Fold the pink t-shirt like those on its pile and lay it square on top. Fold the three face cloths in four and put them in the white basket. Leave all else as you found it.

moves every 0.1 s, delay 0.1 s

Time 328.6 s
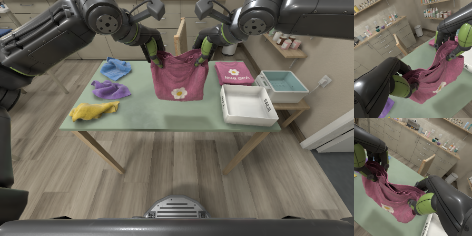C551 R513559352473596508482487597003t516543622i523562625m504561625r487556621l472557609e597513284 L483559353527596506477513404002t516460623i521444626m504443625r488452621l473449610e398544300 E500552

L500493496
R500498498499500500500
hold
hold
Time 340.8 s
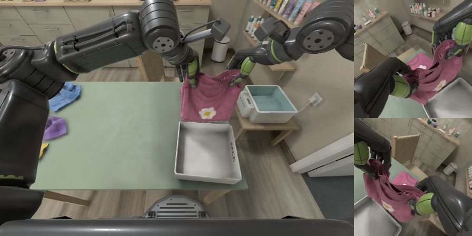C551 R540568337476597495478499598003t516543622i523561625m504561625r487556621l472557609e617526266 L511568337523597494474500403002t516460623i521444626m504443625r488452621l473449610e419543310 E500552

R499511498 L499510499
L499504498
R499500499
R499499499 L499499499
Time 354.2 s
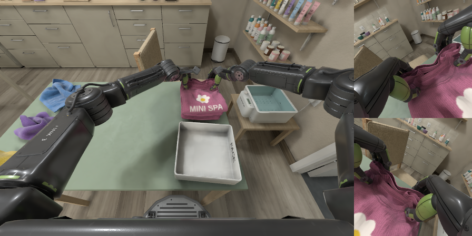C551 R541614393473595515483480597031t515521624i521568626m504567625r488568621l472569609e593549299 L512614393528595514479520404026t515473624i521433625m504433625r488432622l473430609e437568310 E500552

Rt501518496i500492498m500496499
Rt501511497r500498500l500498500 L499499500501499499500
R499498499501500500500t500502500i500498500m500498500r500497500l500498500 L499498500
R499498501502500500500t500497502i500501501l500497500 L499498501502499500500
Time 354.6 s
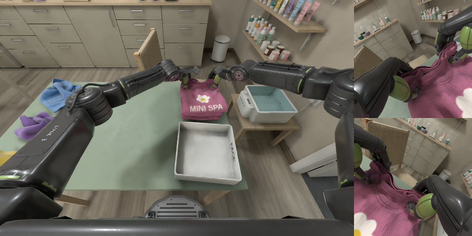C551 R541614393473595514483480597009t516537621i521560624m504564624r488562621l472564609e593549299 L512614394528595514479520404026t515473624i521433625m504433625r488432622l473430609e437568310 E500552

R500498502503500501500t499495502r500497500 L499497502503499500500
R500498502504501501500l500497500 L499498502504499499500
R500497503505502501500t500497501m500499501r500498500 L499498504505499498500
R499497504505501501500t500497501 L498498505505499498500
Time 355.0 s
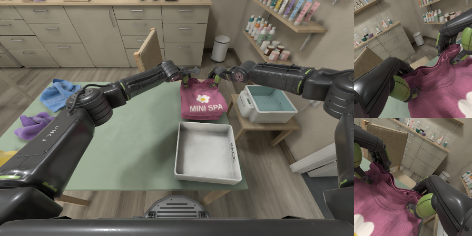C551 R541614394472594518483477596013t515534623i521561625m504563624r488559621l472561609e593549298 L512613395528594518480524405026t515474624i521433625m504433625r488432622l473430609e437569310 E500552

R499498505505501501500 L498498505505499498500
R499498505505501501500r500499500l500499500 L498498505505498499500
R499498505505501501500e498507501 L499498505505498499500e504502500
R500499506505502501500r500499500e498510501 L499498506505499498500e505502501
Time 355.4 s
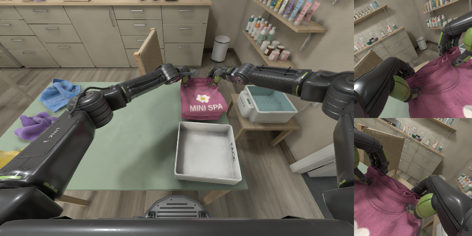C551 R541613397471592525486470594015t515531624i521561625m504562625r488558621l472560609e593551299 L512613398531592525483531406026t515474624i521433625m504433625r488432622l473430609e437571310 E500552

R500498507506502501500 L498498508505499498500e506504500
R500499507505501501500i500500501 L498499508505498499500
R500499508505501501500 L498499508505498499500
R499498507505501501500 L498498507505499499500
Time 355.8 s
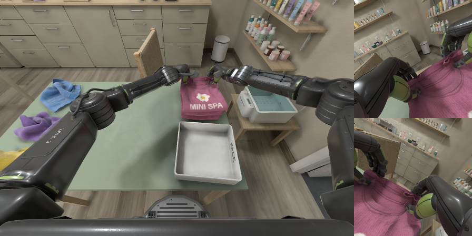C551 R542613401470589533488462592016t515530624i521561625m504562625r488557621l472559609e593555298 L511612402532589533486539409026t515474624i521432625m504433625r488432622l473430609e438572310 E500552

R500499505505501501500i500499500m500499500r500499500l500499500 L499497505504499499500
R500494503504501501500 L499494503503499499500
R500489502 L499489502502500499500
R498485502 L498485501
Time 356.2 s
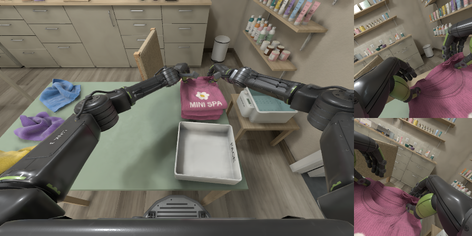C551 R542612404469587539490456589016t515530624i521561626m504562625r488556621l472558609e593561298 L511612405532587538488544411026t515474624i521433625m504433625r488432622l473430609e440573309 E500552

R498484500 L498484500500500500500
R498486498498499499500 L499485499498500501500
R499486498496499499500t500496500i500507500m500506500r500509500l500509500 L499486498496501501500
R499485497495499499500 L499486497495501501500
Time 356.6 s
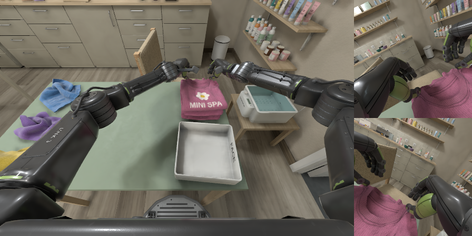C551 R542607405469586540490456589015t515530624i521561626m504561625r488556621l472558609e593555299 L511606406533586539488544411026t515474624i521433625m504433625r488432622l473430609e439570310 E500552

R500489496496499499500r500509500l500508500 L497490497
R499494497i500502500r500506500l501506500 L499495498499501500500
Rm500501500
L500499498500500500500
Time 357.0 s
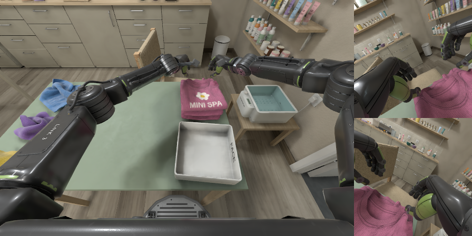C551 R542602405469589534488461592025t515526624i521567626m504567625r488566621l472567609e590545300 L511602405532589533486539409026t515474624i521433625m504433625r488432622l473430609e439566311 E500552

Rl500501500
hold
R498498497 L499498497
R500497491499500499500 L498497491499500501500
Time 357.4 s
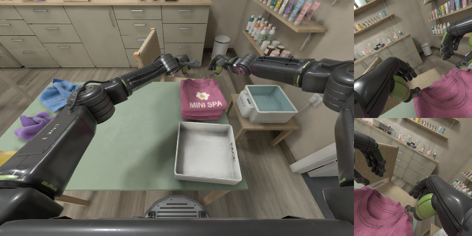C551 R542602405469589533488462592026t515526624i521567626m504567625r488568621l473570609e590545300 L511602405532589533486539409026t515474624i521433625m504433625r488432622l473430609e439566311 E500552

R502495483498500498500 L496495484497500502500
R505492472496501497500 L494492474495500502500
R506490463493501497500 L493490464494500503500
R506488459493501497500e521483482 L492489460493499504500
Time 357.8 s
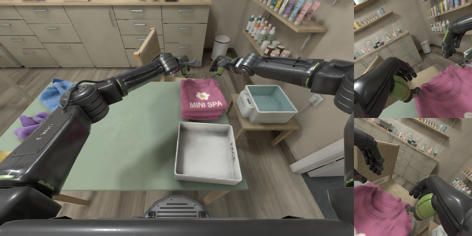C552 R544601398472591531488465593026t515526624i521567626m504567625r488568621l473570609e596543296 L510601398530591530485535407026t515474624i521433625m504433625r488432622l473430609e433566310 E500552

R506490459493500496500 L492489460493499504500e481489499
R507490460492500496500 L493489461492500504500
R508490460492501496500 L493490461492500505500
R507490460492501496500 L492490461492500505500
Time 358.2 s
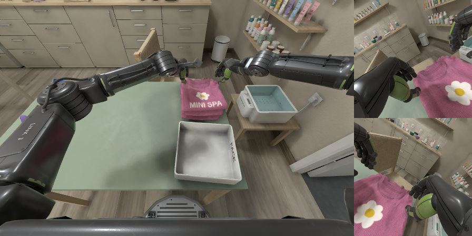C551 R547597383476594523487474596026t515526624i521567626m504567625r488568621l473570609e605536287 L507597384525594522485527405026t515474624i521433625m504433625r488432622l473430609e424562310 E500552

R507490460492500496500 L492490461492500504500
R507490460492500496500e513488480 L492489461492500504500e490488499
R507490460492500496500e512489480 L492489461492499504500e492487499
R507489460492500496500e511492480 L493489460492499504500e494488499
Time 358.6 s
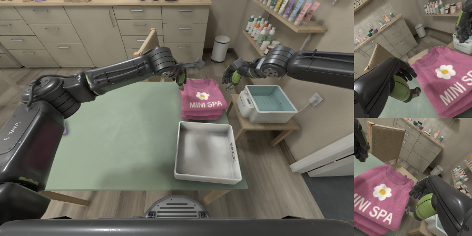C551 R551592364483598511488486598026t515526624i521567626m504567625r488568621l473570609e612532278 L503593365518598510484513402026t515474624i521433625m504433625r488432622l473430609e418558309 E500552

R507490461492501496500 L493489462493500504500
R505492468493501496500 L494491469494500504500
R503494477495500497500 L495493478495500503500
R501497488 L497497488
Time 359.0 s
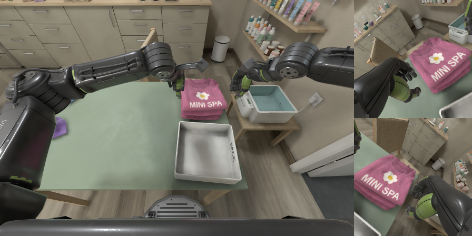C551 R554589349488599502489496599026t515526624i521567626m504567625r488568621l473570609e617530269 L500589350512599502484504401026t515474624i521433625m504433625r488432622l473430609e415554309 E500552

R500498496
hold
hold
hold
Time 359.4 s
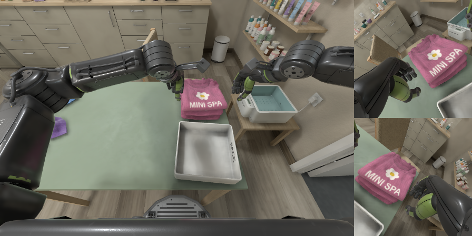C551 R555588345490599499488499599026t515526624i521567626m504567625r488568621l473570609e618530267 L499588346510599499484500401026t515474624i521433625m504432625r488432622l473430609e415553309 E500552

hold
Lt503499500i500497501
Lt526487498i501481501m500489503r500496501l499500500
Lt546468486i503451492m500463504r498477503l497492500
Lt548450470i504439481m500433491r496448495l492475495
Lt525441457i504447474m501435481r496437482l489458484
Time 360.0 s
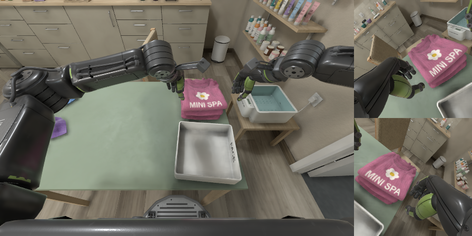C551 R555588345490599499488500599026t515526624i521567626m504567625r488568621l473570609e618530267 L499588346510599499484500401029t529468624i522422626m504427627r487430622l472430610e415553309 E500552

Lt497448459i502474483m501451473r497447473l491458478
Lt489470475i501490491l495472481
Lt492489491i501494493r499488489
Lt493497500m500497496l499496495
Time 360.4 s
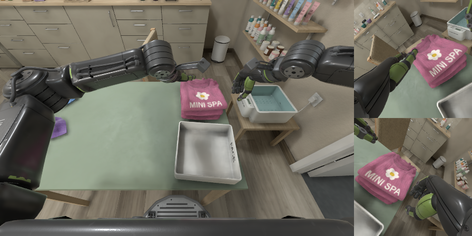C551 R555588345490599499488500599026t515526624i521567626m504567625r488568621l473570609e618530267 L499588346510599499484500401028t562399574i526362603m504350606r483359601l461382590e415553309 E500552

Rt503501500i500503500
Rt525513498i501518501m500512503r499504501 Lm500499499
Rt545532487i503545493m500541503r498517503l497509500
Rt548550470i505566477m500561494r496549496l492527495
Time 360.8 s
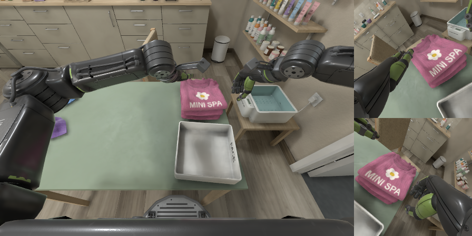C551 R555588345490599499488500599026t517527624i521569626m504568625r488568621l473570609e618530267 L499588346510599499484500401029t557397574i527357597m504347602r482355598l460378585e415553309 E500552

Rt525559458i504553475m500568477r496563483l490539487
Rt497552459i503530480m501547474r497552478l491541478
Rt488531475r499527483l495527481
Rt489513491i501506494m500509491r500510492
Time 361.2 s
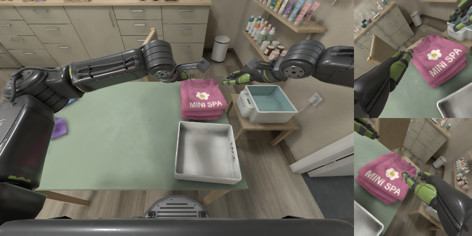C551 R555588345490599499488500599035t569590584i526637603m504644611r483631610l463608598e618530267 L499588346510599499484500401030t556396574i527357597m504347602r482355598l460378585e415553309 E500552

Rt493503500r500507494l499505495
R499499499500499500500t496501500r499505495 L499499499500501500500
R500499499501497500500t498501500 L499499499501503500500
R501499499502494501500i500500499 L498499499502505499500
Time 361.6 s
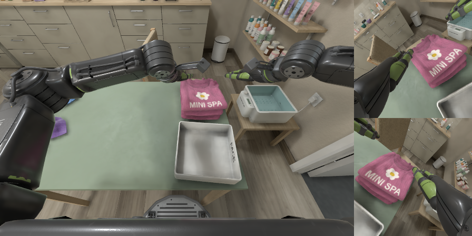C551 R555588345490599499488500599029t556604575i527643598m504653602r483644599l460622586e618530267 L499588346510599498484500401030t556396574i527357597m504347602r482355598l460378585e415553309 E500552

R501499499503492501500r500501499 L498499499503508498500
R502500500504490501500 L498500499504511498500
R502502501504487502500t501500500 L497502500505513498500
R502503501505485502500 L497503500505515498500
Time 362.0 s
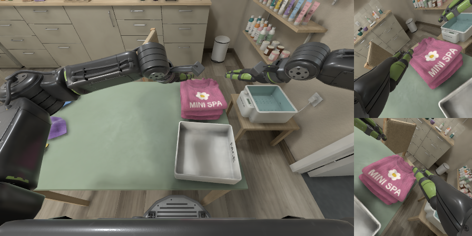C551 R556588345488599502476495597029t556604575i527643597m504653602r482645597l460623585e620532265 L499588346512599501472505404030t556396574i527357597m504347602r482355598l460378585e411555307 E500552

R502504501505484502500 L497504501505515498500
R502505501505484502500t497501500 L498505501505515497500
R502505501505485502500 L498506501505515497500
R502507501505485502500 L497507501505515497500
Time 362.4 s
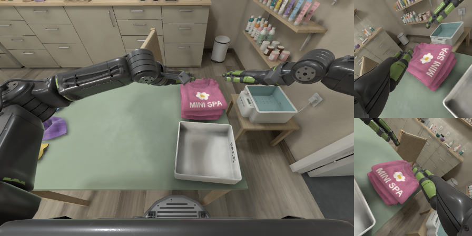C551 R557590346485599505457489590029t557603574i527643597m504653602r482645597l460623585e622537262 L498590347515599505454512412030t556396574i527357597m504347602r482355598l460378585e405559304 E500552

R501507502506485502500t501500500 L497507501505515497500e487504492
R501508502506485502500 L498508501505515498500e491503494
R501509502505485502500t501500500 L498508502505515498500
R501510502505485502500t501500500 L499510502505516498500
